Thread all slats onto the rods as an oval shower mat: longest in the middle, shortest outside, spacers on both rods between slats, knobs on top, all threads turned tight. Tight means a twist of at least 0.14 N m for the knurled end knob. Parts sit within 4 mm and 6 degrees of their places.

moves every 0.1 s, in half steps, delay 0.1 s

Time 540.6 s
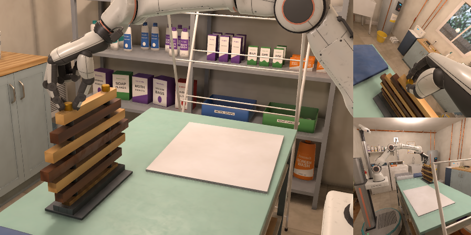C520 R431590518491600500400491499013t521549676i535583679m509583677r486557586l470557578e563522479

Rt503523492r499501496l500501497
R503494498
Rr499502498l500501498
hold
R502494499t503526491i496484494m499489495r500502499l500501499
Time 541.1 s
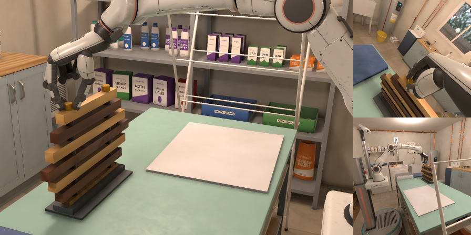C520 R431590518491600500400491499013t521549676i535583679m509583677r486560580l469559573e563522479

Rt504529490i496483494m499487494r500502499
Rt504532488i496481493m499486493
R503494498500506500500t503525491i497485494m499489495r500501499l500500499
R503494498498512501500
R503492498498514501500t504524492i496486495
R503492500500514500500t505528490i496484494m500488494
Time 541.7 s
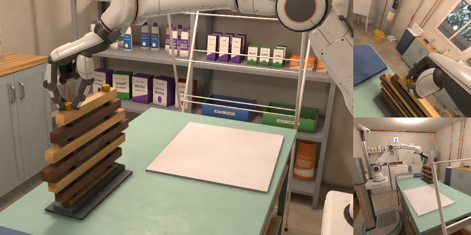C520 R431590518491600500400491505012t520549676i535582678m508583677r486561579l468560572e564521478

R502492499501514502500t506531488i496483493m500486493
R503492498501514502500t507532488i496482493
R504492499500516500500m499485493
R503492500500516500500
R502492499502514499500
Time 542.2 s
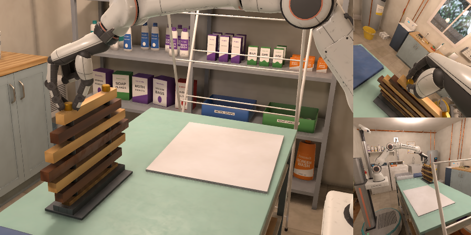C520 R431590518491600501402491519012t519549676i535582678m509583677r486561579l468560572e565519476

R503492498502514499500
R503492500501514502500
R503492500501516502500t510532488
R503492500500516500500
R504492499500514500500
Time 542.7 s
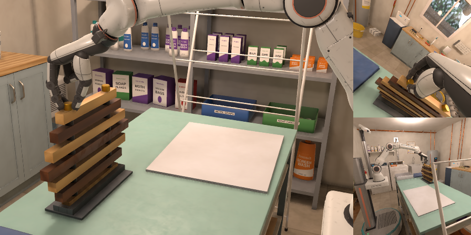C520 R431590518492600502406491532011t518550676i535582678m509584678r486561579l468560572e566518473

R503492500503514500500t511532487i495482493
R503492500503512500500
R503492500500508500500
Rt512532488m499484492
hold
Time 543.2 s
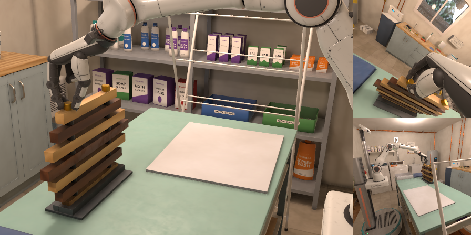C520 R431590518492600503409491541011t518550676i535582678m509584678r486561579l468560572e566518472

hold
R503494500500508500500
R503494500500514500500t513532487
R504494499500516500500
R504494499500516500500
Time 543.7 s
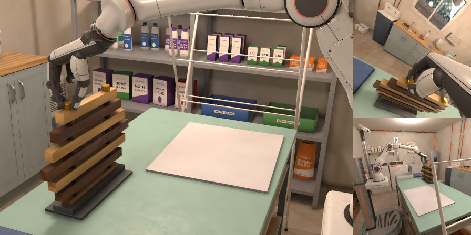C520 R431590518492600503412492546011t518550676i534582678m509584678r486561579l468560572e565518471

R503494500500516500500
R503494500502516499500t514532488
R502494499502516499500
R502494499500516500500
R503494500500518500500
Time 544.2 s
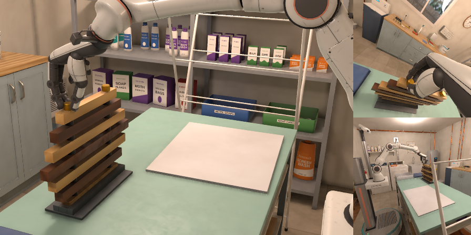C520 R431590517493600505419492558011t518550676i534582678m509584678r486561579l468560572e564518470

R504494502500518500500t516532487m499483492
R503494500502516499500
R503494500502518499500
R503496500501518502500
R504494502501516502500t519533487m499482491
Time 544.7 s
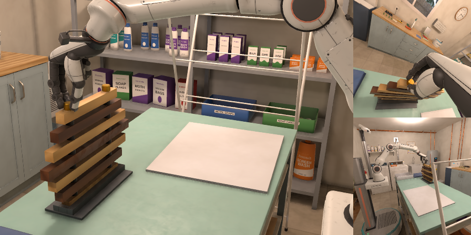C520 R431590517494600506428492569011t516550676i534581678m508585678r486561579l468560572e562519468

R504494502
R502496503500506500500
hold
R504496502t521533487
Rt516530489i496484494m500483492
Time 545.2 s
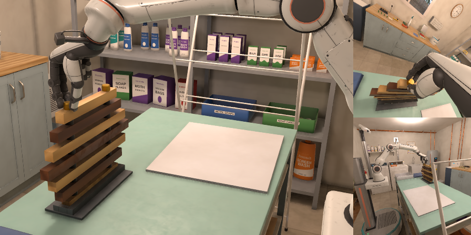C520 R431590517494600506431491572011t516550676i534581678m507585678r486561579l468560572e561520468

Rt504513496i498494498m501492497
R504496502500502500500t490498500i501502501m500501501
R504496502500500500500t490497500i501503500m500501500
Rt490498499i500504500m500502499
R505498504500488500500t494500499i500503500m500502500
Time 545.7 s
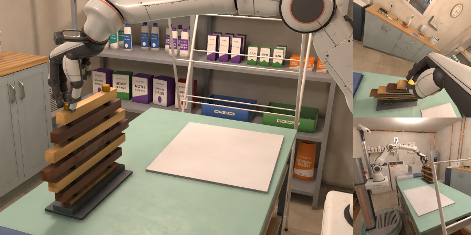C520 R430589517494600506432491572017t520546677i535582678m507586678r486561579l468560572e561520467

R505500504500474500500t497499499i500503500m500504500
R505500504500462500500t501496500i499507500m501504500r500498506l501498505
R506502501500454500500t504496500i499507500m501502500r500498505l500498504
R506502501498450501500t504498501i499504500r500497509l500498506
R504500502498450501500m501500500r500499506
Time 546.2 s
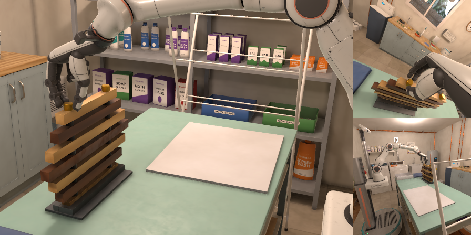C520 R431589518493600505413492548027t519542676i534591678m508591678r486559584l468558576e565518470

R504498505498454501500t501501500i500499500r500500505l502497505
R504500502498462501500t501501500r500500503l502499505
R503500500497476502500r500500503l501499504
R502500499497490502500
R502500499r500499502l500500502
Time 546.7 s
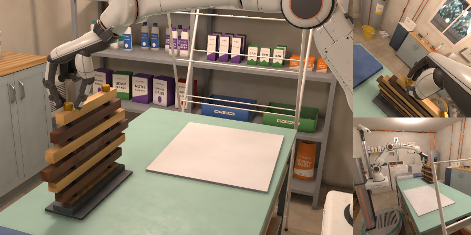C520 R431589518492600502402491517026t521543677i534590678m509590678r486558592l470555583e565519475

hold
hold
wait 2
R503502500
hold
hold
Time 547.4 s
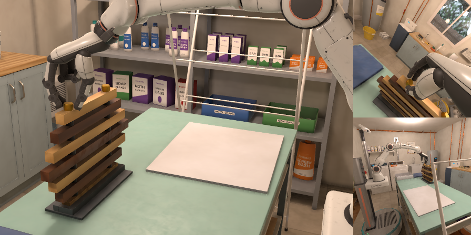C520 R431590518491600501402491516026t521543677i534590678m509590678r486557594l470555585e565519476

hold
Rt500503500i500497500m500497500
Rt500505500i500495500m500495500
Rt500505500i500495500m500495500
Rt500505500i500495500m500495500
Rt500500499i500499500m500494500
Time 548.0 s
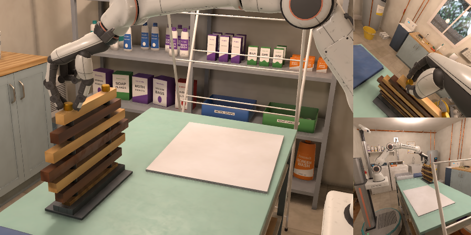C520 R431590518491600501402491516018t521546677i534586678m509586678r486557594l470555585e565519476

Rt501507498i499496499m500497499l501500499
Rt502520494i498490497m499493496r500501497l501501497
Rt502526492i498488496m499491495r500500496l501500496
Rr500500496l501500496
Ri498487495m500490495r500500496l501501496
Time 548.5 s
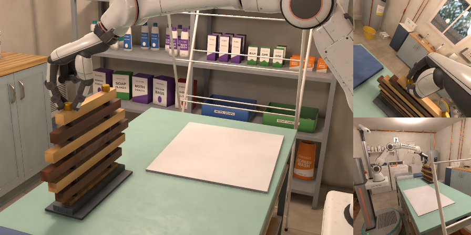C520 R431590518491600501402491517014t521549676i534585678m508583678r486557591l470556582e565519476

R503496500500498500500r500500496l501501496
Rr499501496l500501497
Ri497488496r499501496l500500497
Rt502527491i497486496m499489495r500501496l500501497
Rt503530489i496485495m499487494r500501496l500501497
